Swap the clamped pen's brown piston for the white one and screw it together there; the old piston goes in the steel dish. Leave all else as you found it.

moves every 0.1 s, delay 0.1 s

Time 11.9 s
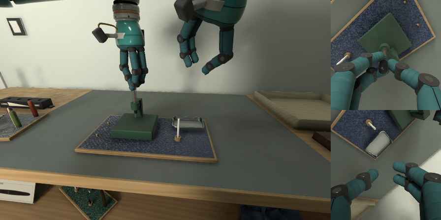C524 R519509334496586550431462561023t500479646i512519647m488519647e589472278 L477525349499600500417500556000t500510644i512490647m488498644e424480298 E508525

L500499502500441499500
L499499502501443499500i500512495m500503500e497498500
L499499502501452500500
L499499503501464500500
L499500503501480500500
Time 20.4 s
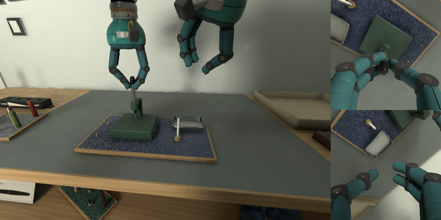C525 R519509334496586550431462561023t500479646i512519647m488519647e590472278 L477524347500600500407500462002t500511645i512491646m488491646e422479297 E508525

hold
L500500500500500500500
hold
Lt500496499i500502499m500503499
Lt500501499i500498499m500499499
L499499500500502500500t500505500i500493500m500494500
L499499500500504500500t500507500i500492500m500493500
L500500501500512500500t500506501i500492501m500493500
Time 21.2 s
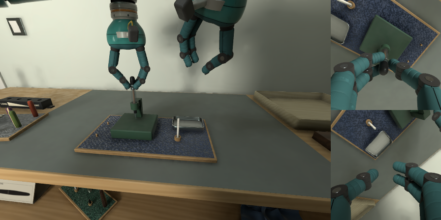C525 R519509334496587550431462561023t500479646i512519647m488519647e590472277 L477524347500600500407500463006t500513645i512489646m488489646e423480297 E508525

L500500501500525500500i500496501
L500500501500539500500m500498500
L500500501500550500500
L500500501500557500500i500501500
L501500502500560501500m500501500
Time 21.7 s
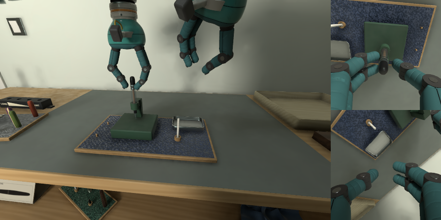C525 R519509334496587550431462561023t500479646i512519647m488519647e590472277 L477524348500600500404500528018t500518646i512482647m488482646e422478298 E508525

L501500501500561501500
L502500501500561500500
L501500501500560500500
L502500500500560500500
L502500500500560500500
